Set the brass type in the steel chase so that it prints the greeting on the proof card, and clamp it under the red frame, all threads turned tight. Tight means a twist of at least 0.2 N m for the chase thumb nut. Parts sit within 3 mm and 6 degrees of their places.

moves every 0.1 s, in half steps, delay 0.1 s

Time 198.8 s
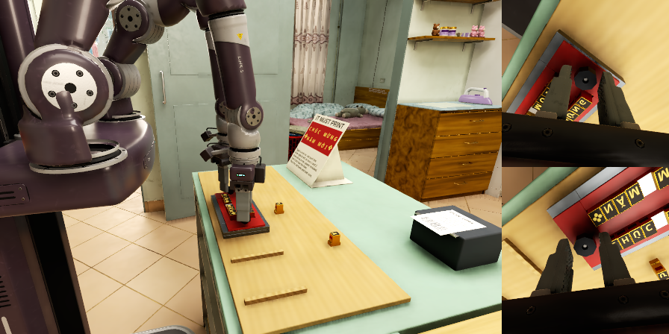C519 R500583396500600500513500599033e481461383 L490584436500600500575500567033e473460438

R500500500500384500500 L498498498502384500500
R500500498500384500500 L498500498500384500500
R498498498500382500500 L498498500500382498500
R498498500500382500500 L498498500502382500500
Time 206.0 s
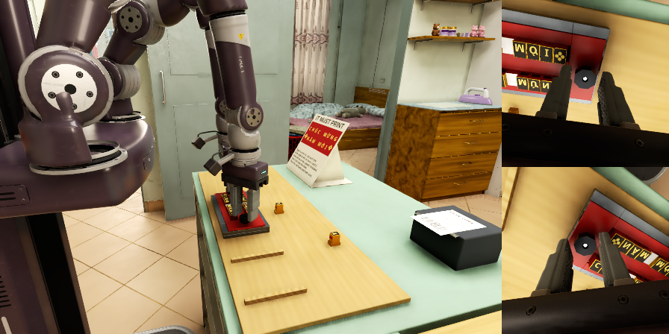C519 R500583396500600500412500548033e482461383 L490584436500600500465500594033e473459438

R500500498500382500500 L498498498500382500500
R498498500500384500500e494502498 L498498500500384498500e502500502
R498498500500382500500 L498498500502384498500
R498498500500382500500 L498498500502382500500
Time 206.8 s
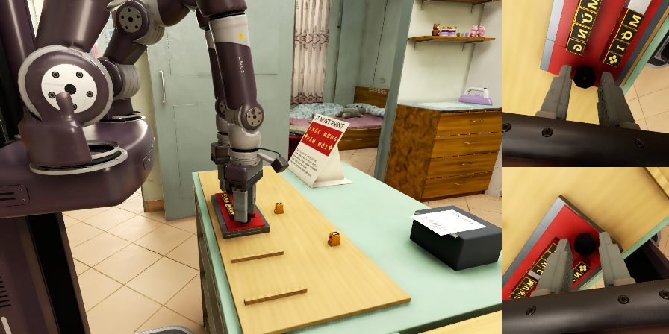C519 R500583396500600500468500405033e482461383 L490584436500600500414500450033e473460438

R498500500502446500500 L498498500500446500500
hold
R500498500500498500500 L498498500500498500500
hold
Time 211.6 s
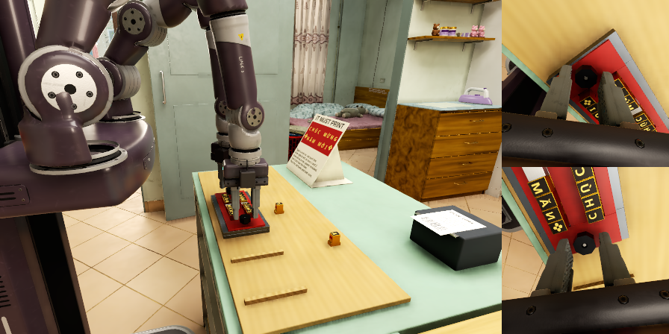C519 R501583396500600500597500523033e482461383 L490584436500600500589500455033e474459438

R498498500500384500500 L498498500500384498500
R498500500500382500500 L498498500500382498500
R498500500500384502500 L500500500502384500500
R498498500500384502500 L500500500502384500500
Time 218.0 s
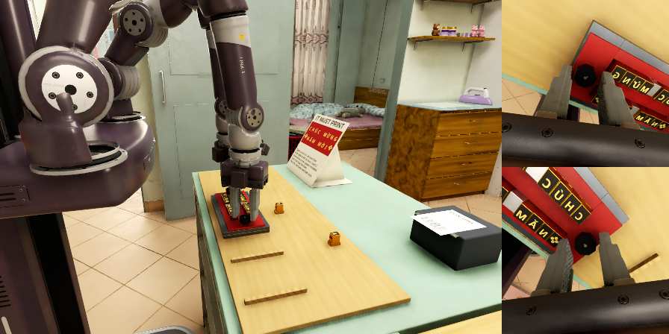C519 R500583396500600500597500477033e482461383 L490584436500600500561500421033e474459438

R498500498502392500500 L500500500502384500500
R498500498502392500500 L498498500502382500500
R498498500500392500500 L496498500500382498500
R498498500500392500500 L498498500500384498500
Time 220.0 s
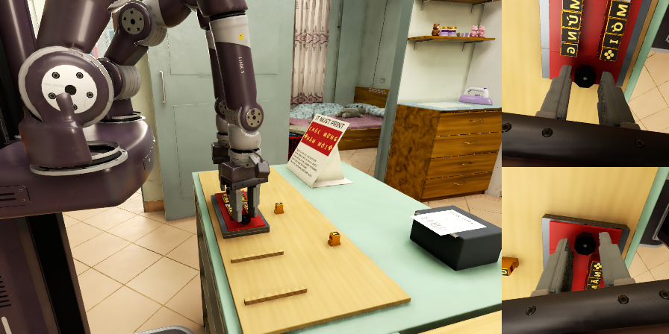C519 R500583396500600500421500438033e482461383 L490584436500600500405500469033e473460438

L500498500502410498500
R498498500500498500500 L500498500502446500500
L498498500500482500500
R500500500
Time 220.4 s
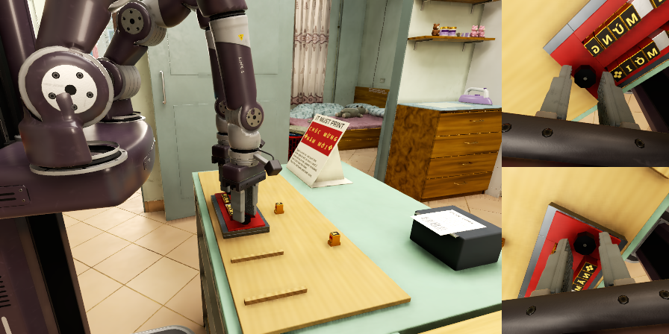C519 R500583396500600500437500422033e482461383 L490584436500600500442500419033e473459438

L498500500500500500500
hold
hold
L500500500
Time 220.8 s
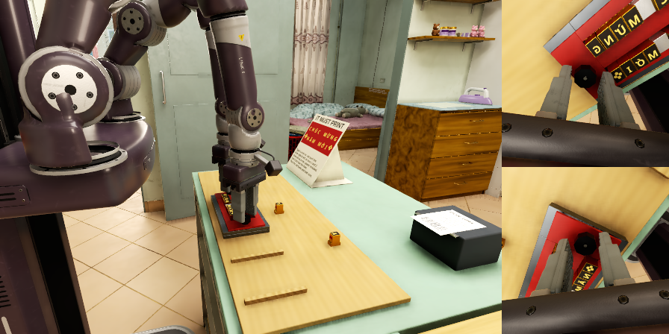C519 R500584396499600500437500422033e482461383 L490584436500600500443500418033e473460438

R498500500500500498467 L500502498500500500467
hold
R498502500500500500500
R498502498
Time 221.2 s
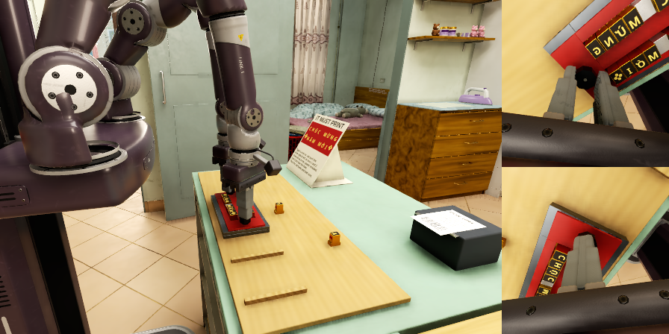C519 R500584396500600500437500422000e482461383 L490585436500600500443500418024e474460438

R498502498500506500500 L498500500500506500500
R498502498500534500500 L498500500500536500500
R498502498500566500500 L498500500500568500500
R498502498498590500500 L498500500498590500500
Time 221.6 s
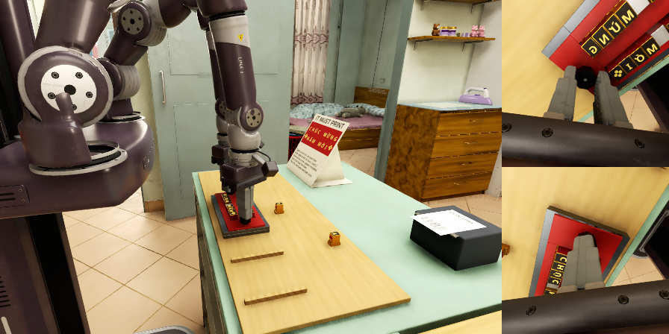C519 R500584396500600501430501429000e482461383 L490585436500600500434500425024e474460438

R498502498498602500500 L498500500498602500500
R498502500500606500500 L498500500500608500500
R498502500500608500500 L500500500500608502500
R498502500500606500500 L500500500498606502500
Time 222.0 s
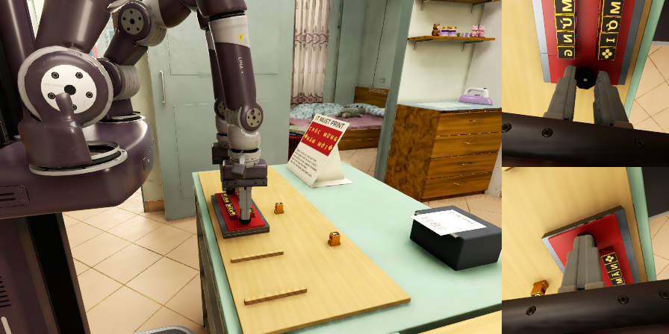C519 R500584396500600500400500503000e482461383 L490585436500600501400500499024e474460438

R498502500500608500500 L500500500498608500500
R500502500500608500500 L500500500500608500500
R500502498500606500500 L500500500500608500500
R500502498498606500500 L500500500498608500500
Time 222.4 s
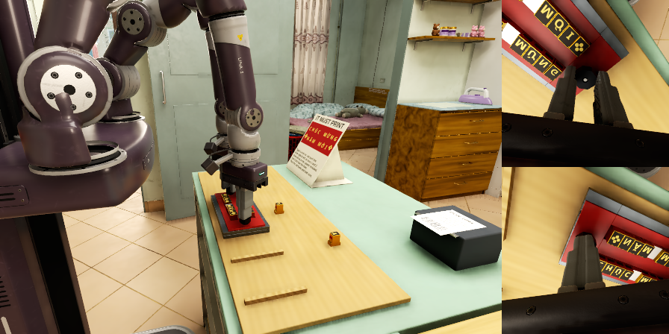C519 R500584396500600500432500573000e482461383 L490585436500600500430500571024e474460438

R498502500498608500500 L500500500498608500500
R498502500500608500500 L500498498500608500500
R498502500500606500500 L500498498500606500500
R500500498500604500500 L500498498500606500500
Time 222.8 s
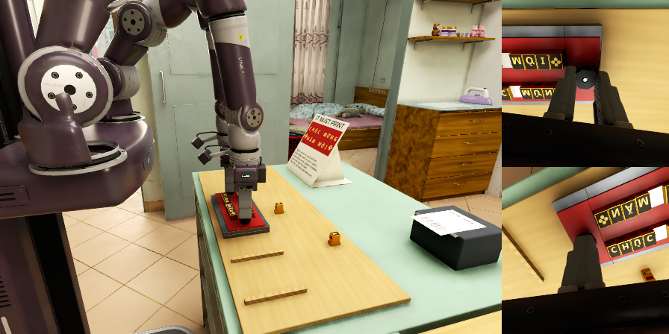C519 R500584396500600500505500600000e482461383 L490585436500600500503500600024e474460438

R498500498500604498500 L500498498498606500500
R498500500500596498500 L500498498498600500500
R498500500500582500529 L500498498500584500510
R498500500500548500500 L500498498500548500505
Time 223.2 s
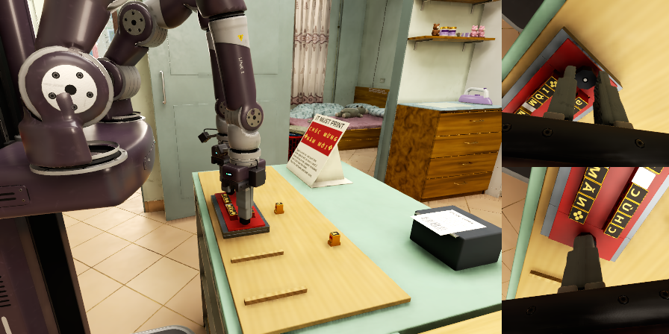C519 R500584396500600500571500571000e482461383 L490585436500600500571500570024e474460438

R502500502502518498500
L498500500500502500500
R498500500 L498500500
R498508498 L498508500
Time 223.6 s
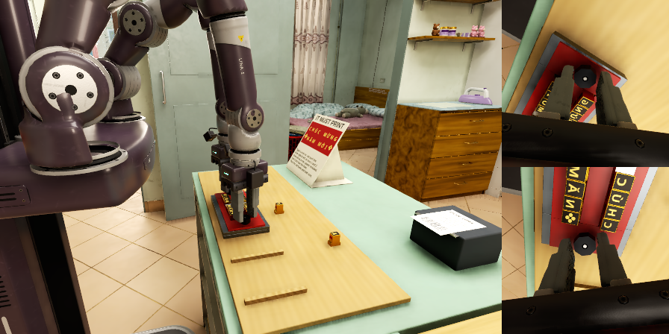C519 R500584396500600500581500559029e482461383 L490585436500600501580500559029e474460438

R498516498500500500471 L498516500500500500471
R498512500 L498512500
hold
hold
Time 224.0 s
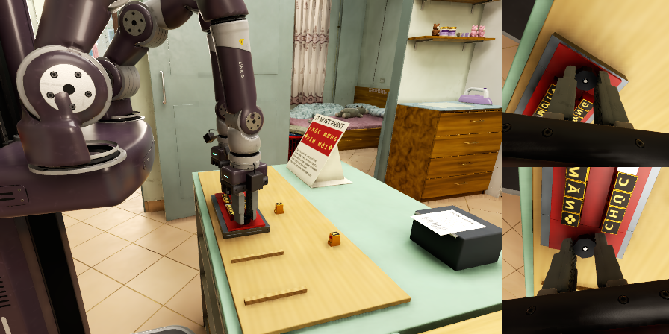C519 R500585396500600500581500559024e483463384 L490586436500600501581500559024e475461438

R498506500500504500500 L498508500498504500500
R498506500498530500500 L498508500498530500500
R498506500498560500500 L498508500500560500500
R498506500500580500500 L498508500500580500500
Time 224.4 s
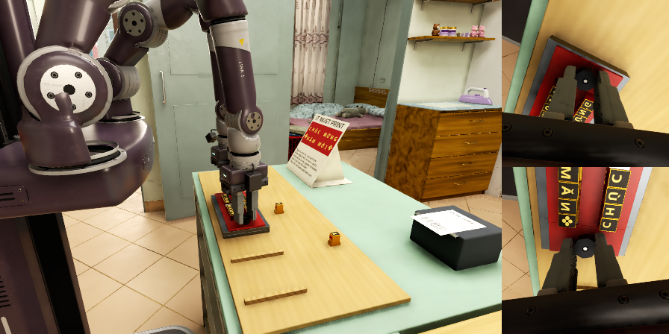C519 R500585396500600500589500546024e483463384 L490586436500600500589500546024e475461438

R498506500500588500500 L498508500500588502500
R498506500500584500500 L498508500500584502500
R498506500500574500510 L498508500498576500510
R498506500500546500506 L500508500498546500506
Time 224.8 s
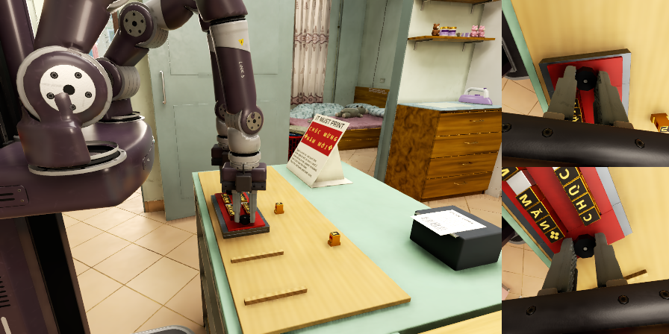C519 R500585396500600500599500487025e483463384 L490586436500600501599500487024e475461438

L500508500500518500500
L500504498500504500500
R502500504502502498500
hold
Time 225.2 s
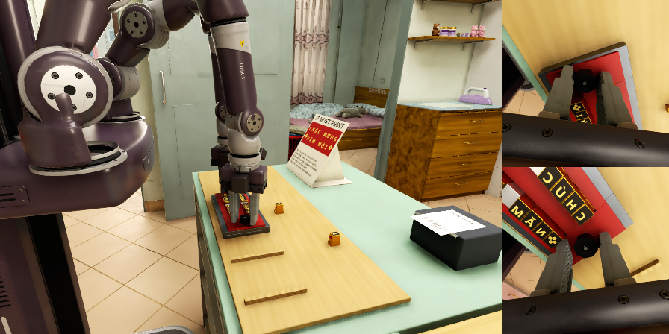C519 R500586395499600499597501474033e483463384 L490587436500600500596500474030e476462438

R500500502500496500500 L498500500500496500500
R500500502500474500500 L498500500500474500500
R500500502500448500500 L498500500500448500500
R498498500500430500500 L498498500500430500500
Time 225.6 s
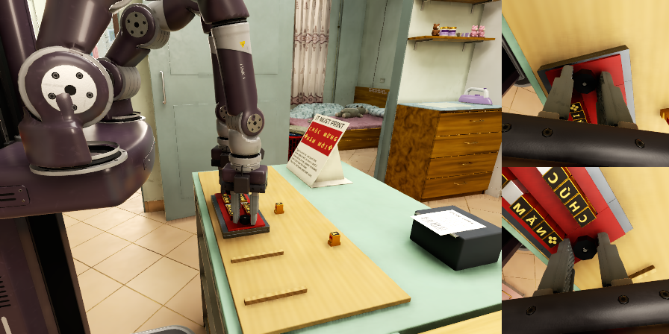C519 R500586396499600500599501487030e483464384 L490587436500600500599500487030e476462438

R498498500502424500500 L498498500502424500500
R498498500502428500500 L498498498502428500500
R498500500500438500500 L498500498500436500500
R498500500500462500500 L498500500500462500500
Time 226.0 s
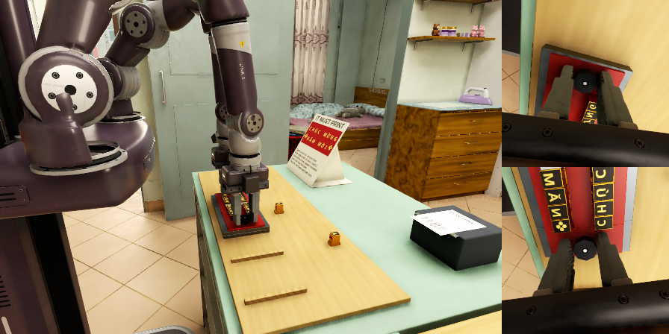C519 R500586396500600500592500540030e483463384 L490587436500600500592500540030e476462438

L498498500500488500500
R498498500500498500500 L498498500
hold
hold
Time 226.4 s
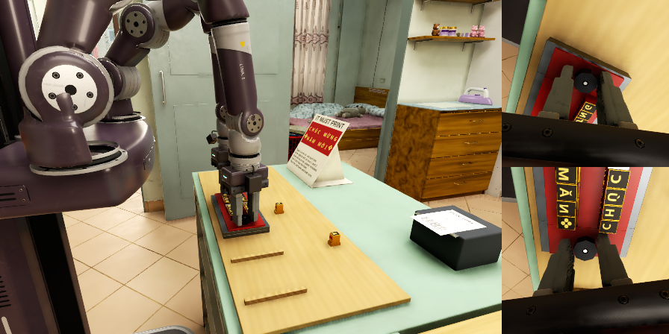C519 R500586396500600500587500550030e483464384 L490587436500600500587500550030e476462438

hold
R498500498500486500500 L498500500500492500500
R498500498500474500470 L498500500500484500470
R498500500500482500500 L498500500500488500500
R498500500500494500500
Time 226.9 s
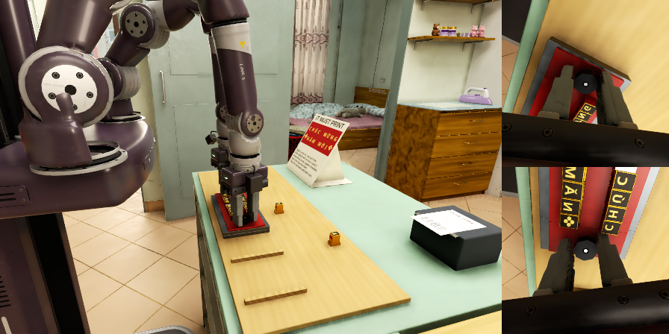C519 R500586396500600500582500558025e483464384 L490587436499600500584500554029e476462438

hold
R498500500500506500500 L498500500500504500500
R498500500500534500500 L498500500500530500500
R498500500500566500500 L498498500500562500500
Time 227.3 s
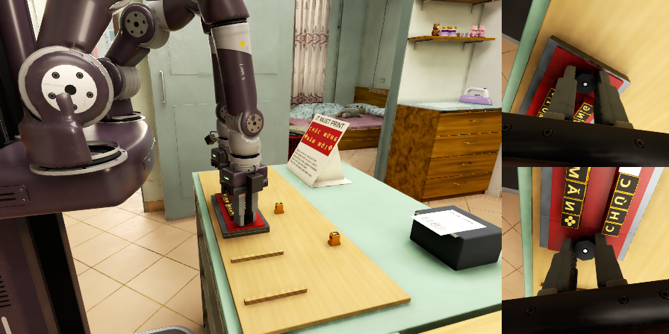C519 R500586396500600500581500559024e483464384 L490587436500600500584500555024e476462438

R498500500500588500500 L498498500500584500500
R498500500500600500500 L498498500500596500500
R498500500498596500500 L498498500498592500500
R498500500498580500500 L498498500498578500500
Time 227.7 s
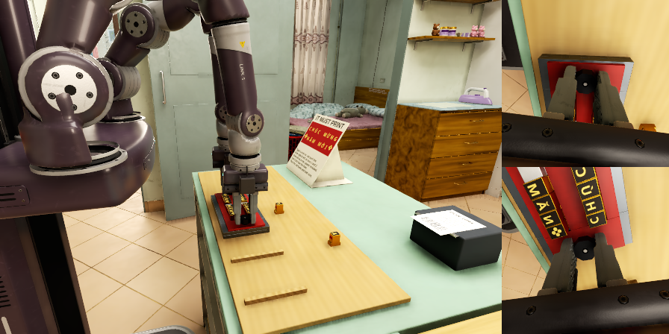C519 R500586396500600500600500503024e483464384 L490587436500600501600500501024e476462438

R498500500500550500500 L498498500500548500500
hold
R498500500500506498500 L498498500500506500500
hold
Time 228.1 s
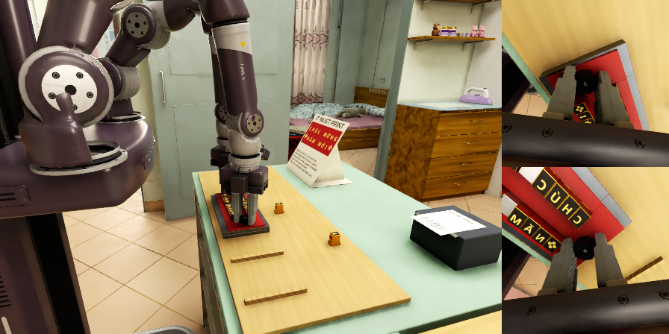C519 R500586396499600500594501466024e483464384 L490587436500600500594500466025e476462438

hold
R498500500500502500510
R498500500500502500506
hold
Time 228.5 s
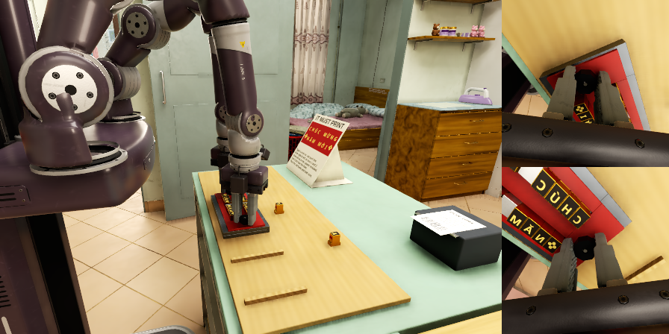C519 R500586396500600500594500466024e483464384 L490587436500600500594500466025e476462438

hold
R498500502500494500500
R498500502500472500500
R496500502500448500500
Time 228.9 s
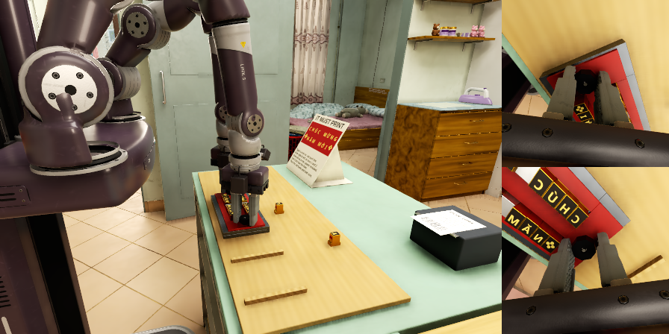C519 R501587395500600500594500466029e483464384 L490587436500600500594500465025e476462438

R496498502500430500500
R498498500502422500500
R500498500502426500500
R500498500500438500500
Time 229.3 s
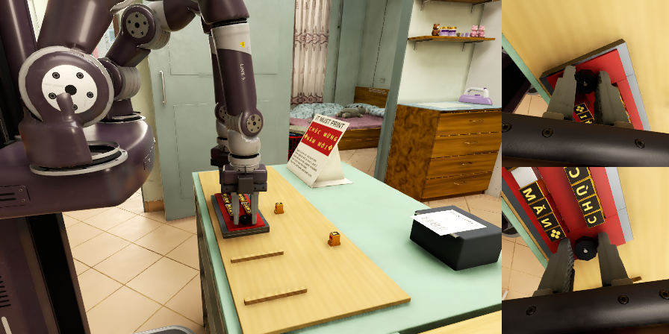C519 R500587396500600500599500513030e483464384 L490587436500600500594500465025e476462438

R498498500500462500500
hold
hold
hold
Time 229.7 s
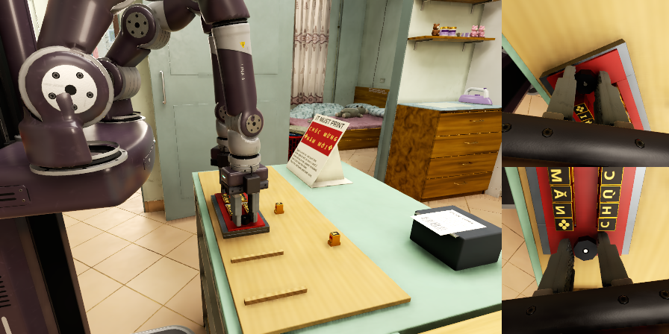C519 R500587396500600500591500542030e483464384 L490587436500600500594500465025e476462438

R500498500500496500500
R500498500500492500470
hold
hold
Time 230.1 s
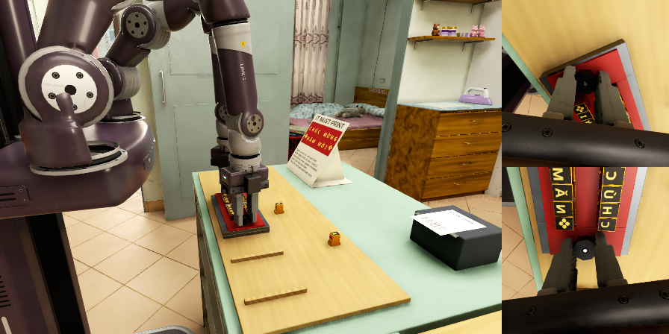C519 R500587396500600500589500545024e483464384 L490587436500600500594500465025e476462438

hold
R498498502500504500500
R498498502500524500500
R498498500500546500500
R498498500500558500500
R498498500500558500500
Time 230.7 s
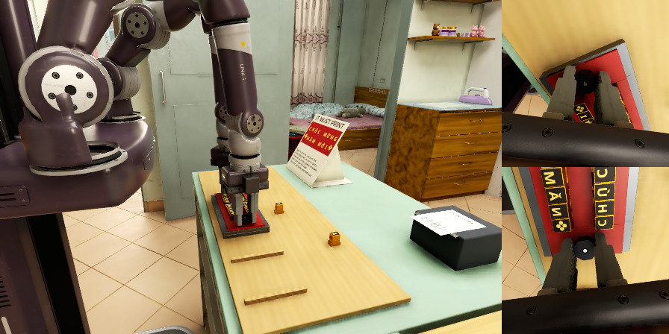C519 R500587396500600500595500530024e483464384 L490587436500600500594500465025e476462438

R498498500500538500500
hold
hold
R498498500500524500500
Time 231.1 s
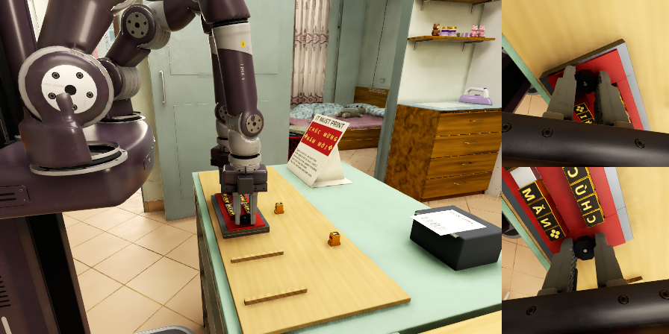C519 R500587396500600500600500504024e484463384 L490587436500600500594500465025e476462438

R498498500500546500500
R498498500498554500500
R498498500498550500500
R500498500500532498500
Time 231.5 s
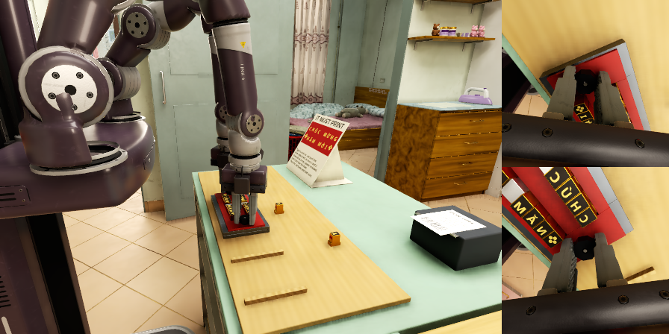C519 R500587396500600500598500479024e484463384 L490587436500600500594500465025e476462438

hold
R500498502500504500500
hold
hold
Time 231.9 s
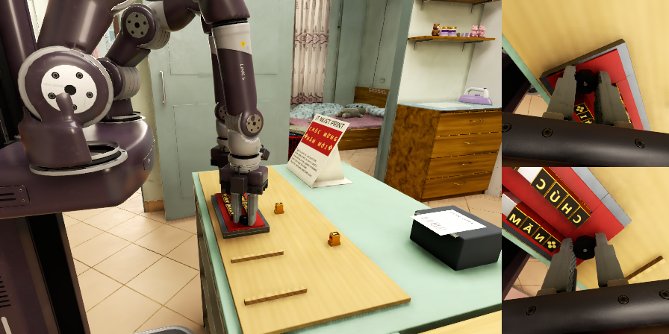C519 R500587395500600500594500466025e484463384 L490587436500600500594500465025e476462438

R500498502502502500510 L498500500500500500510
R500498502502502500503 L498500500500500500503
R498496502 L498496500
R498484502 L504484498
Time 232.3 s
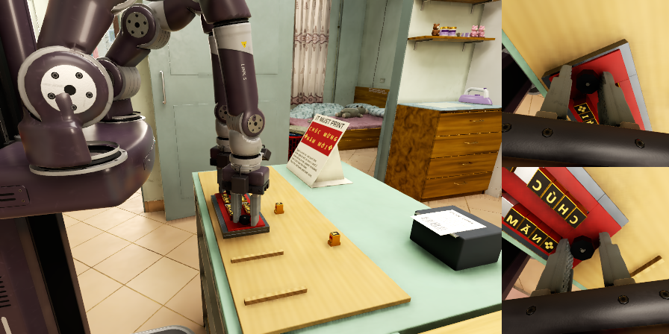C519 R501587395500600500594500465033e484464384 L489587436499600500594501466033e476462438

R498470502 L504470498
R500454504 L502458496
R498452502500500498540 L496454496500500498535
R485464487500500500540 L480464505500500500500
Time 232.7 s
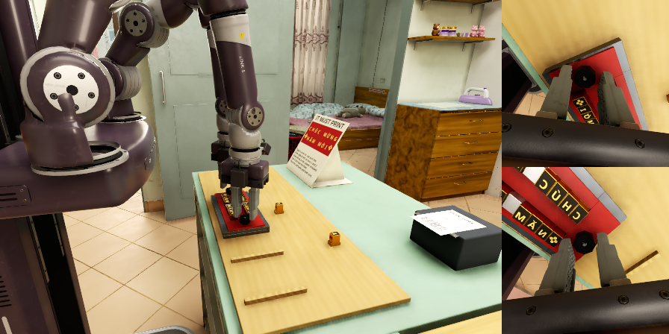C519 R501581396500600500594500465028e481459382 L490582436500600500594500465028e473458438

R473470473500500500531 L463470512
R456464456 L441464517
R445456445 L427456520
R449460449 L431460518
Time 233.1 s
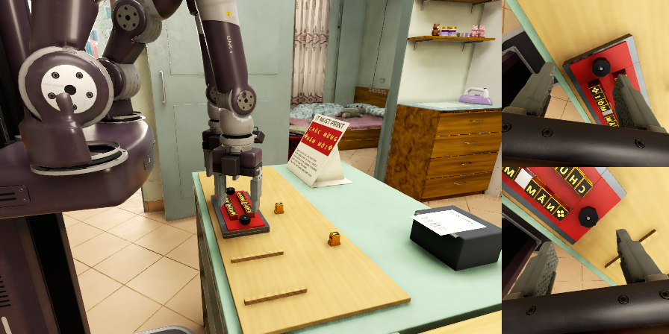C519 R497575392500600500594500465070e475452377 L485576438500600500594500465070e465450440

R462472462 L447472513
R483486481 L473486509
R496494494 L492496504
hold
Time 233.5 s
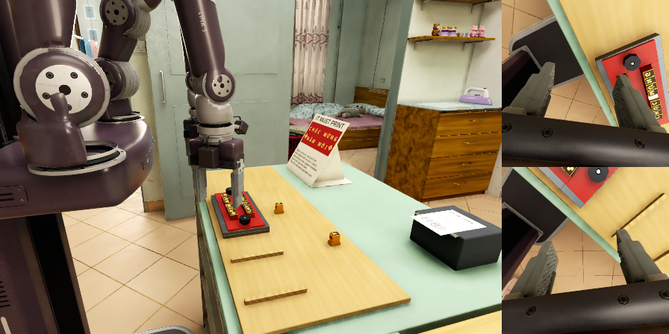C519 R487568382501600501594499465070e467446370 L471569442501600500594499465070e457444443

hold
L498498500
hold
hold
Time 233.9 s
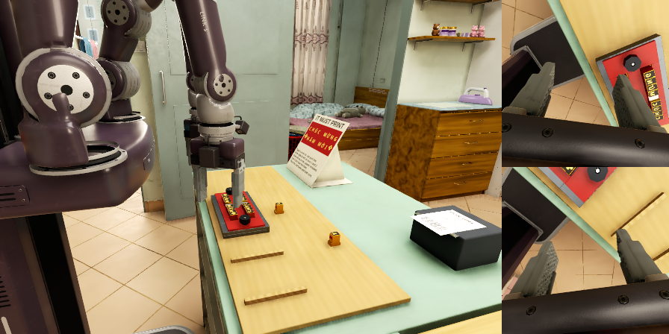C519 R487568382500600500594500465070e467446370 L472569442500600500594500465070e457444443

hold
hold
hold
hold
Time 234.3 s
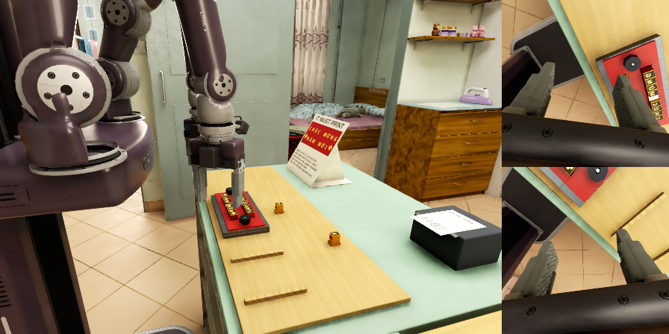C519 R487568382500600500594500465070e467446370 L472569442500600500594500465070e457444443

hold
hold
hold
hold
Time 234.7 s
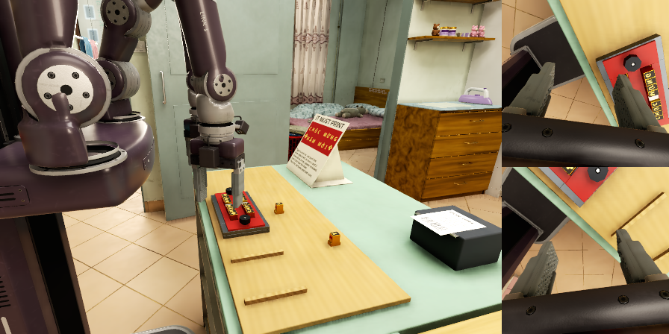C519 R487568382500600500594500465070e467446370 L472569442500600500594500465070e457444443

done
